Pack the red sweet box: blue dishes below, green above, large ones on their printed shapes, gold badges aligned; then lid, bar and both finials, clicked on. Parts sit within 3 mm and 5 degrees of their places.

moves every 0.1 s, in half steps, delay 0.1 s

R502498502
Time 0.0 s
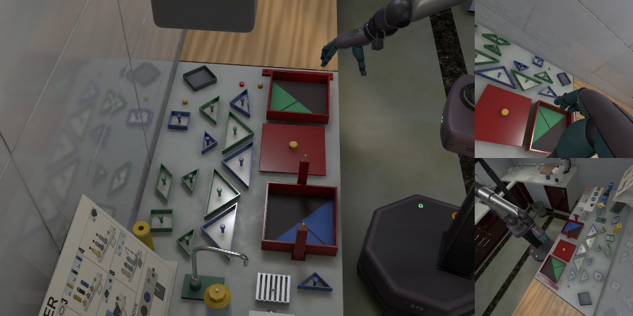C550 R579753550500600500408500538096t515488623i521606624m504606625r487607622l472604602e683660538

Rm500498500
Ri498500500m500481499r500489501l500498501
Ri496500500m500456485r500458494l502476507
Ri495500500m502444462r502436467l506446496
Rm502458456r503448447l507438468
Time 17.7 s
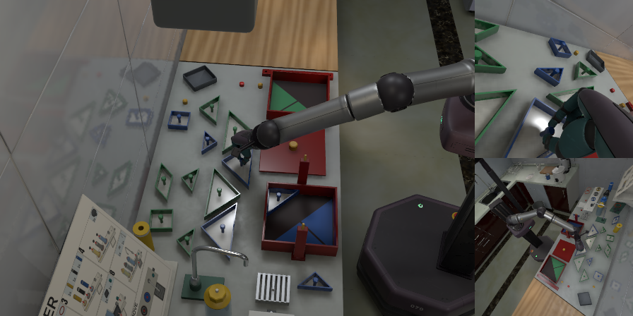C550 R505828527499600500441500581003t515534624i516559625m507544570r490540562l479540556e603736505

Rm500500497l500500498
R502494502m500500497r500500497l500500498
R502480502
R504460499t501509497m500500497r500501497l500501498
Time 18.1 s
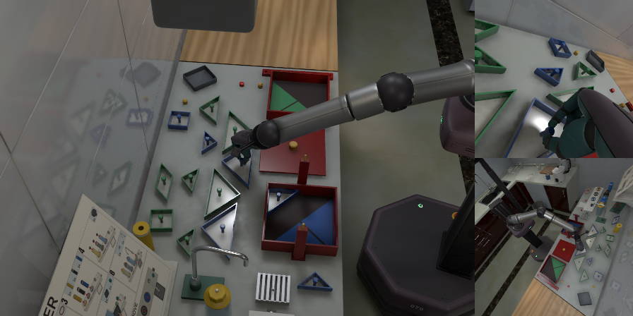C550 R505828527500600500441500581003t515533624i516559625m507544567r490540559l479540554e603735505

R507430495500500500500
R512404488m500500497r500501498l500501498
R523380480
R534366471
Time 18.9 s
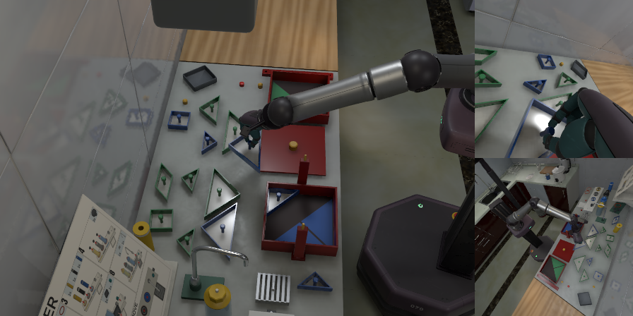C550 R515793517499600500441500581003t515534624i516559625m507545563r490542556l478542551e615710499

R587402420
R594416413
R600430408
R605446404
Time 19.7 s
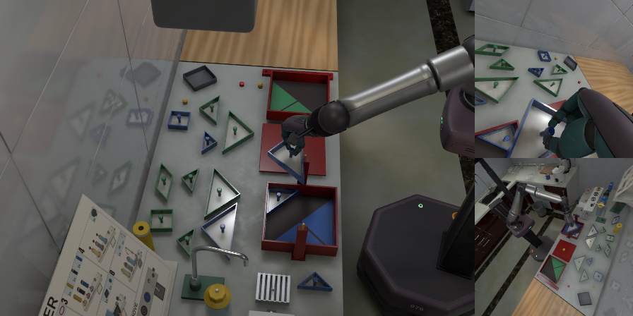C550 R543778489499600500441500581003t515534624i516559625m507545563r490543556l478542551e642691486

R600558410
R589582418
R575606432
R561620447
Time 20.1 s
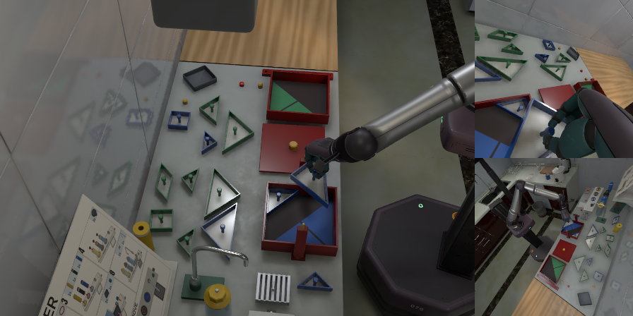C550 R558791475500600500442500581003t515534624i516559625m507545563r490543556l478542551e650693478

R543622463
R529616478
R516594487
R510570497
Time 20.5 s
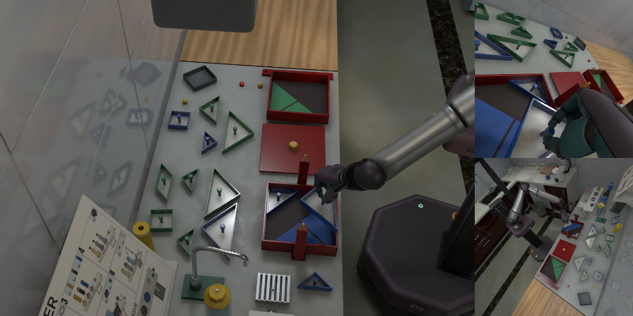C550 R563809471500600500442500581003t515534624i516559625m507545563r490543556l478542551e649703471

R506542499
hold
hold
hold
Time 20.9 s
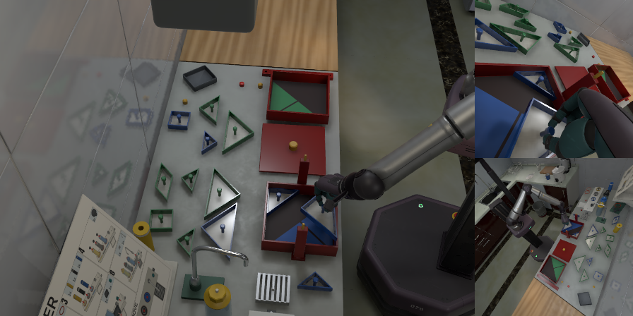C550 R563813471500600500442500581003t515534624i516559625m507545563r490543556l478542551e648706469

hold
hold
hold
hold
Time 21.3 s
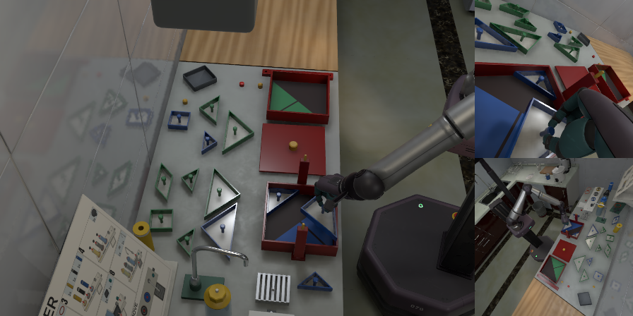C550 R563813471500600500442500581003t515534624i516559625m507545563r490543556l478542551e648706469

hold
hold
R500502502500504500500
R501506504500510500500
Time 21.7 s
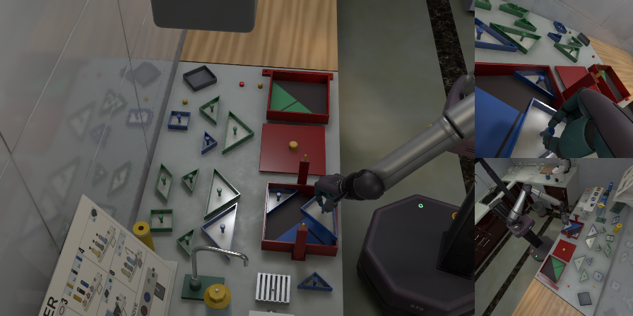C550 R563813471500600500442500581003t515534624i516559625m507545563r490543556l478542551e648706469

R501512504500510500500
R503518504500510500500
R504520501
R506520501
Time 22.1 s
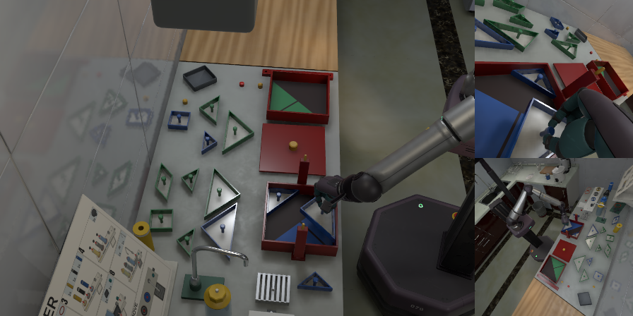C550 R563816471500600500446500584003t515534624i516559625m507545563r490543556l478542551e647709468

R508520501
R510520501
R508520501
R506520501
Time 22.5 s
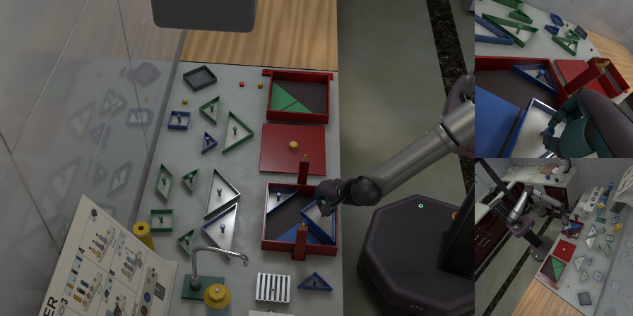C550 R564820471500600500447500585003t515534624i516559625m507545563r490543556l478542551e647711467

R502520502
R500520502
R500520502
R502520502
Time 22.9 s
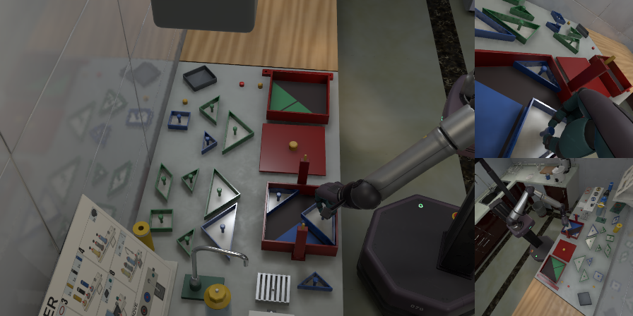C550 R564823471500600500447500585003t515534624i516559625m507545563r490543556l478542551e646713467

R502520500
R502518502
hold
hold
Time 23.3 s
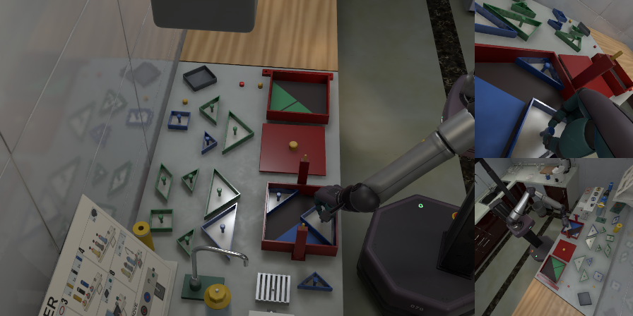C550 R564826471500600500447500585003t515534624i516559625m507545563r490543556l478542551e645715466

R502500500
hold
hold
hold
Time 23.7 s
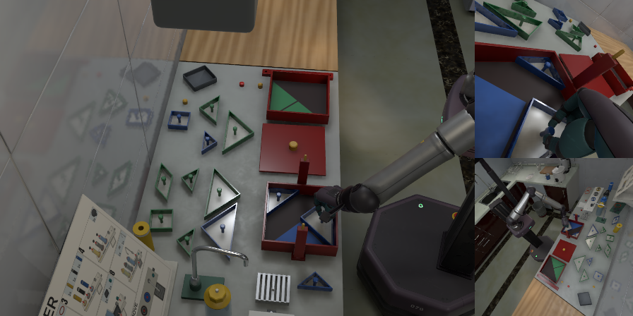C550 R564826471500600500447500585003t515534624i516559625m507545563r490543556l478542551e645715466

Rt501504499i501495499
R502496502t500499500i500499500
Rt500498500i500502500
R502494502t500497500i499503500
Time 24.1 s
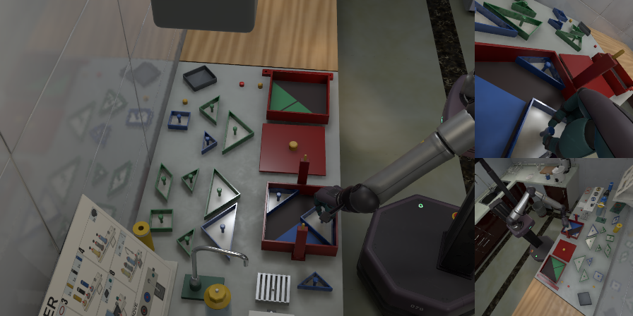C550 R564826471500600500447500585006t515532624i516560626m507545563r490543556l478542551e645715466

R502484502
R500466502t500501500i500500499
R501438506t500498500i500503500m500498503r500498504l501498502
R498410512m500497505r500499503l500499503
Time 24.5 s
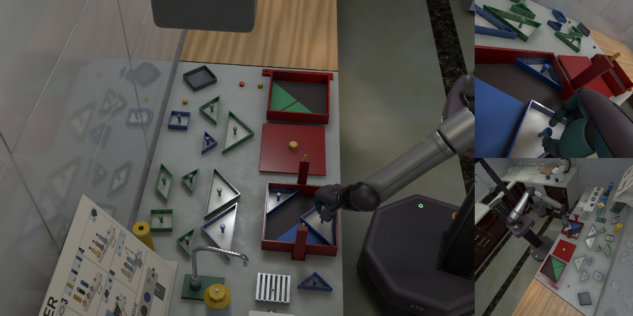C550 R564822471500600500447500585007t515531624i515562625m507544564r490543556l478541551e646713467

R496384525m499500506r500498507l501498506
R489370538m499500504r500499504
R486368557l500499502
R479374574m500500502r500500502l500500502
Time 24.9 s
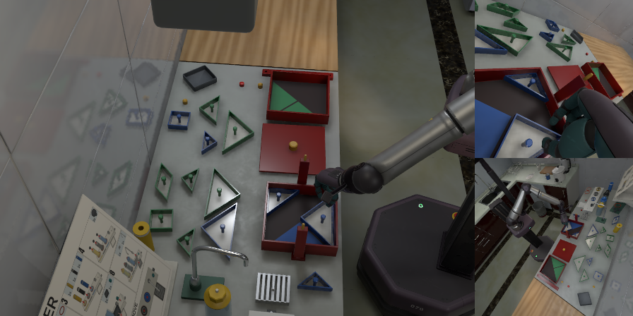C550 R562801477500600500447500585010t515529624i515565626m506543569r490541562l478539557e649700473

R474388595m500500502r500500502
R468406610500502500500m500500502r500500502
R464428625m500500502r500500502l500500502
R461448635m500500502
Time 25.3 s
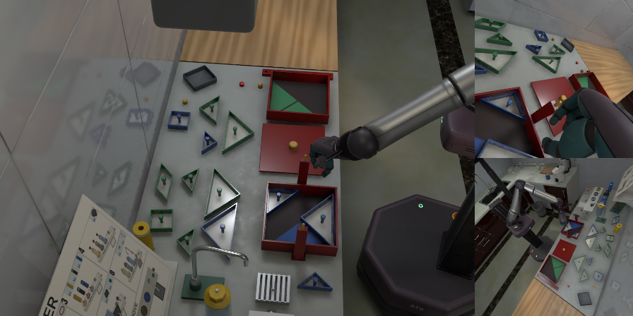C550 R558788491500600500447500585010t515529624i515565626m506543571r490541565l478539559e649689482

R460470637500502500500m500500502r500499501
R461486635m500501502r500499501l501500500
R467498616
R475504591
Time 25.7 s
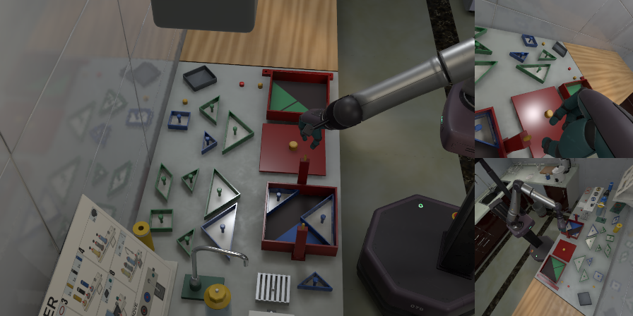C550 R551785513501600500448501585011t515529624i515565626m506543574r490540566l479539560e644686490

R486504557
R494502529
hold
hold
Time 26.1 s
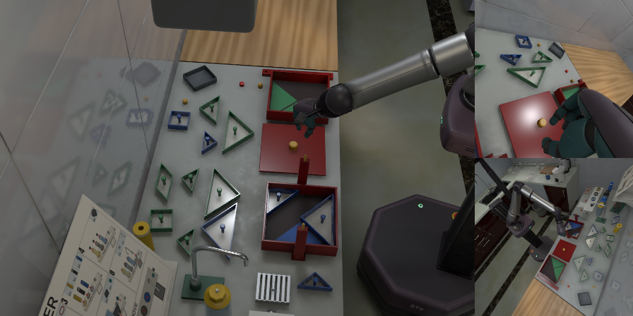C550 R549786518500600500448501585011t515529624i515565626m506544574r490540566l479539560e641686492

hold
hold
R502498502500502500500 B504501503
B514503514
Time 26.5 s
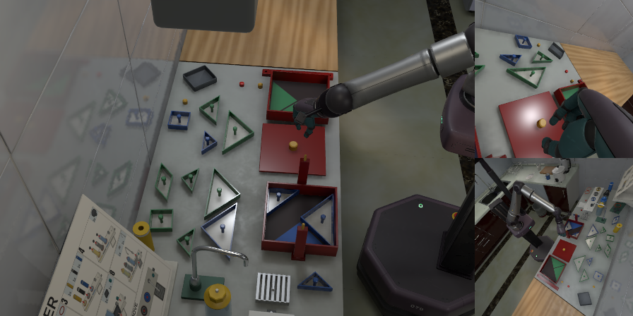C550 R549785518500600500448500585011t515529624i515565626m506544574r490540566l479539560e641686492

B529507528
B543511542
B553515551
B557516556
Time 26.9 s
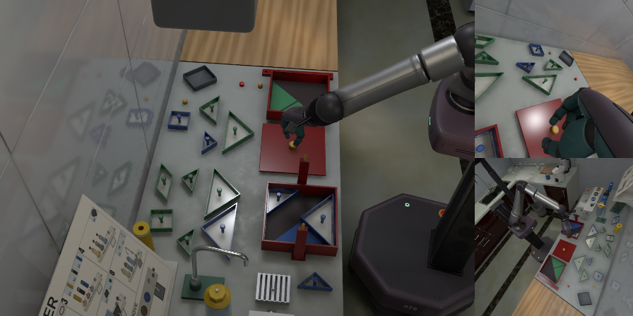C550 R532786501500600500438500578011t515529624i515565626m506544574r490540566l479539560e629686488

B557516556
B552515552
B544512543
B531508530
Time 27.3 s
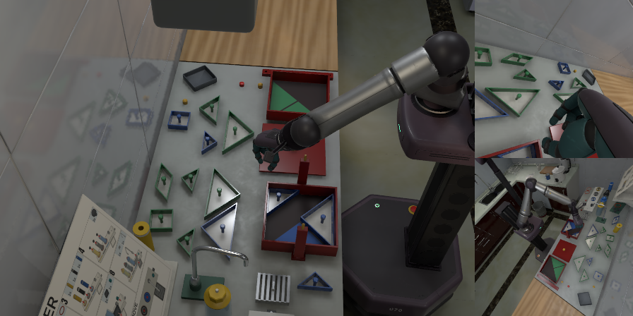C550 R517786481501600500427500569011t515529624i515565626m506544574r490540566l479539560e614686481

B515504516
hold
hold
hold
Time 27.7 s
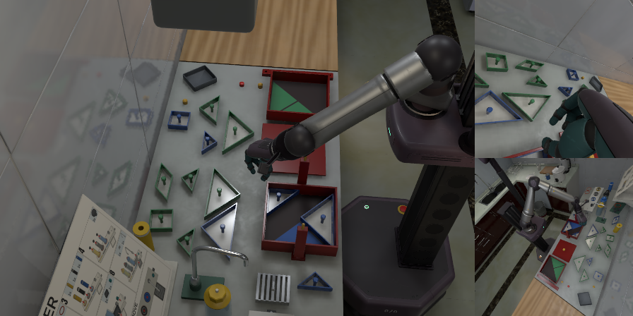C550 R517785478500600500426500568011t515529624i515565626m506544574r490540566l479539560e612686479

hold
hold
hold
hold
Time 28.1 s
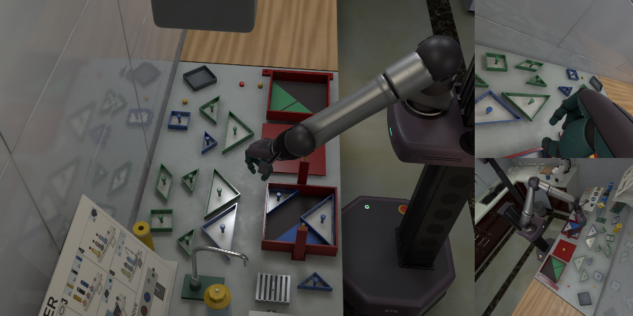C550 R516786478501600500426500568011t515529624i515565626m506544574r490540566l479539560e611686479

R491500520
R476504542
R454508573
R439512596500502500500
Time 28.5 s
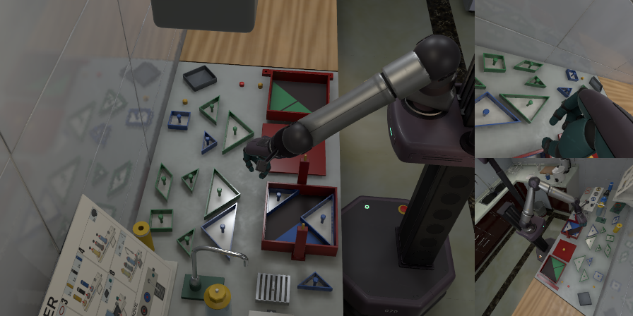C550 R513786483501600500426500568011t515529624i515565626m506544574r490540566l479539560e608686480

R430514613
R423516621
R421516625500502502500
R419518625
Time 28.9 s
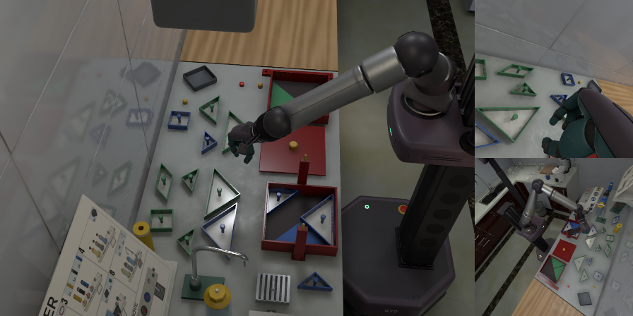C550 R499789503501600500427501568011t515529624i515565626m506544574r490540566l479539560e597688486

R422520627
R420520627500502502500
R422522627
R422524627
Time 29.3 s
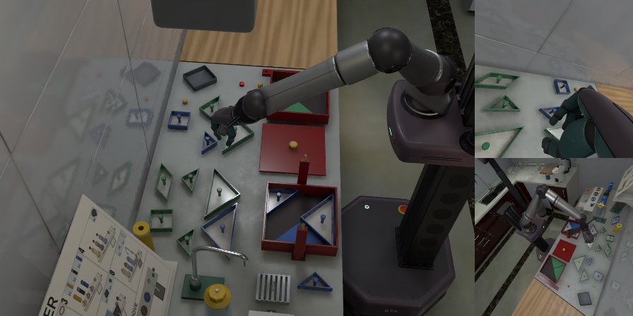C550 R487793522501600500428500569011t515529624i515565626m506544574r490540566l479539560e584692494

R421526625498502500500
R421528625
R421530625498504502500
R421532625
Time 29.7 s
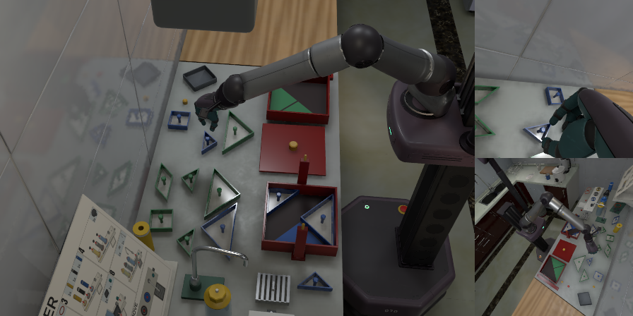C550 R474797541501600500428501570011t515529624i515565626m506544574r490540566l479539560e572699507

R421536625500502502500
R423540623500502502500
R423544623
R426550618500502502500
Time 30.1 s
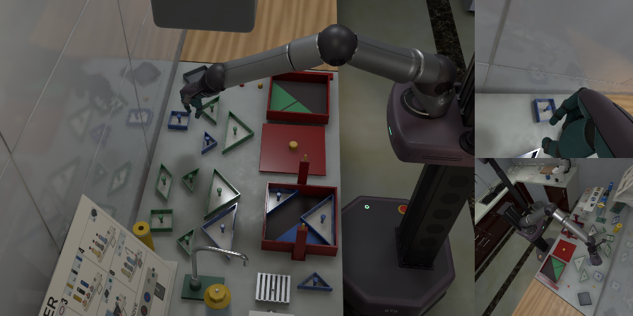C550 R462804560500600500429500571011t515529624i515565626m506544574r490540566l479539560e561710521

R431560611
R440568598
R456566573
R473558548
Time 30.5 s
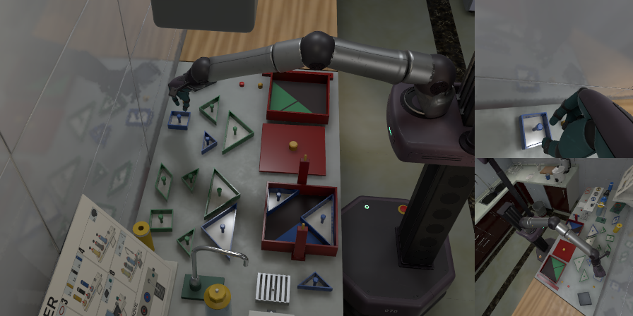C550 R452814575501600500430500571011t515529624i515565626m506544574r490540566l479539560e554727534

R487538524
hold
hold
hold
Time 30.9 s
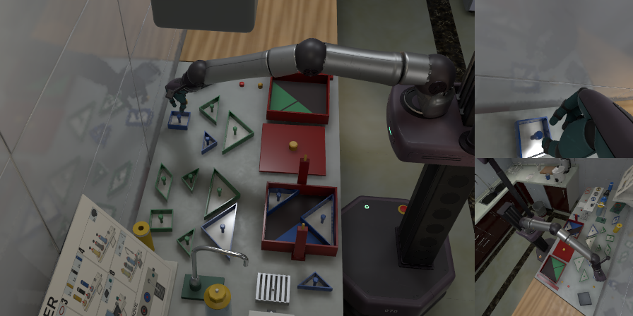C550 R451818576500600500430500571011t515529624i515565626m506544574r490540566l479539560e553733537

hold
R502510502500502500500
R504522501
R504538501
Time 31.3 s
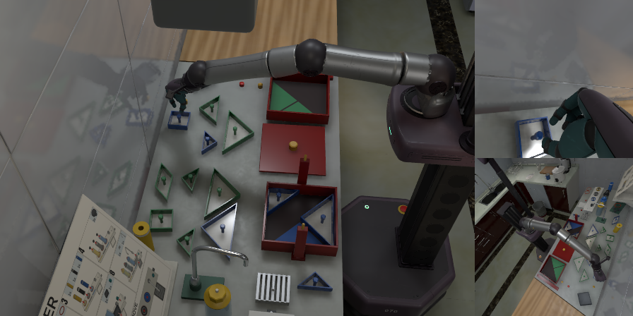C550 R451819576500600500430500571011t515529624i515565626m506544574r490540566l479539560e553735538

R504546501
R502546502
R502536500t500505500i500494500
R502524500
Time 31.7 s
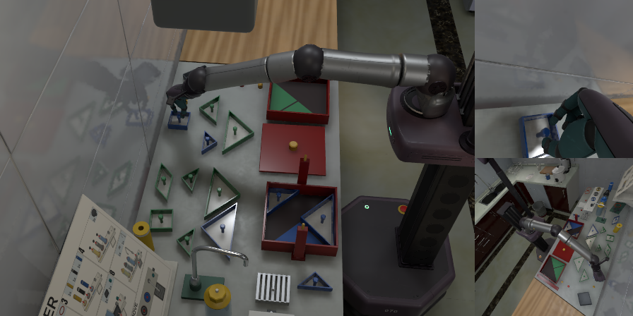C550 R451827577500600500430500572007t515531624i515563626m506544574r490540566l479539560e552740538

R502512500i500493499
Rt500504500i501493500
Rt501502499i501496499
Rt501507498i501492497m500500498r500501498l500500498
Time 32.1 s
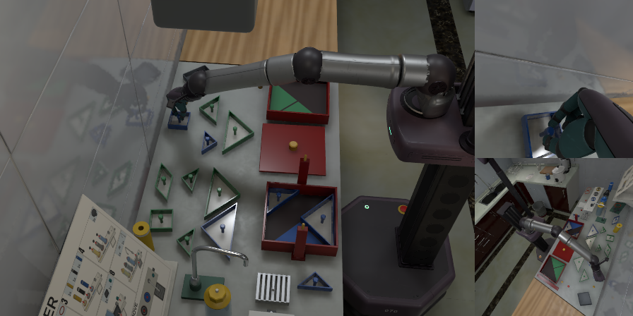C550 R451828577500600500430500572004t515532624i516559626m506544574r490540566l479539559e552741538

Rt501509497i501491496m500500497r500500497
Ri501491497m500500497l501500497
Rm500500497r500500497
Rm500500497r500500497l501500498
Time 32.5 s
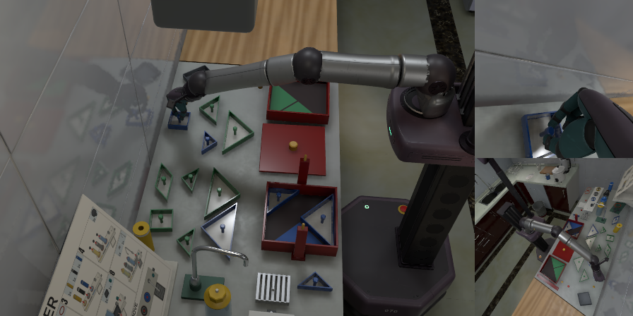C550 R451828576500600500430500572003t515533624i516558626m506544570r490540562l479539556e552741538

Rm500500497r500500497l500500498
hold
Rm500500497r500500497l500500498
R504500499
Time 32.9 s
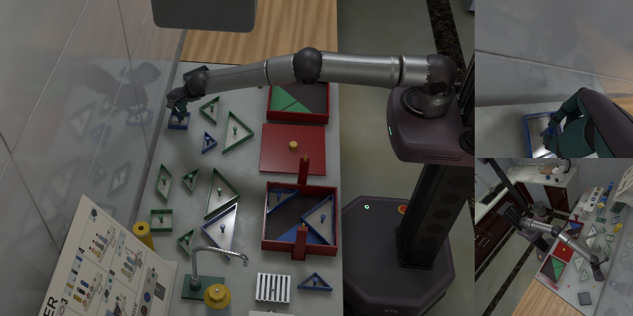C550 R451828576500600500430500572003t515533624i516558626m506544567r490540559l479539554e552741538

Rm500500497r500501497l500501498
hold
Rt502508498m500500497l500501498
hold
